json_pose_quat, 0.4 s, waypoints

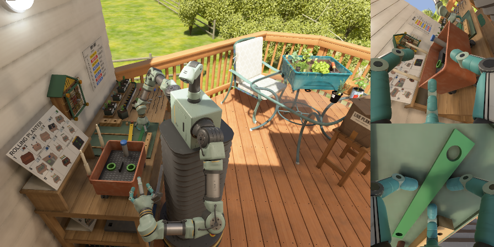R 186 -576 810, 0 0 -100, -88 48 0, 50, tips 0 -33 134, 29 16 134, -29 16 134. L 390 154 1077, -11 -99 0, -86 10 -50, 67, tips 0 42 146, 36 -21 147, -36 -21 146. Base. Camera 478 867 1999, -33 -72 -61, -91 42 1
{"right": {"position": [0.186, -0.576, 0.810], "rotation": [0.001, 0.509, -0.861, -0.001], "gripper": 0.050, "thumb": [0.000, -0.033, 0.134], "index": [0.029, 0.016, 0.134], "middle": [-0.029, 0.016, 0.134]}, "left": {"position": [0.390, 0.154, 1.077], "rotation": [0.387, 0.316, -0.633, 0.592], "gripper": 0.067, "thumb": [0.000, 0.042, 0.146], "index": [0.036, -0.021, 0.147], "middle": [-0.036, -0.021, 0.146]}, "base": [0.000, 0.000, 0.000]}

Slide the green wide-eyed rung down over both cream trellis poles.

{"right": {"position": [0.186, -0.576, 0.808], "rotation": [0.001, 0.516, -0.856, 0.002], "gripper": 0.044, "thumb": [0.000, -0.028, 0.133], "index": [0.025, 0.014, 0.133], "middle": [-0.025, 0.014, 0.133]}, "left": {"rotation": [0.385, 0.317, -0.634, 0.591]}}
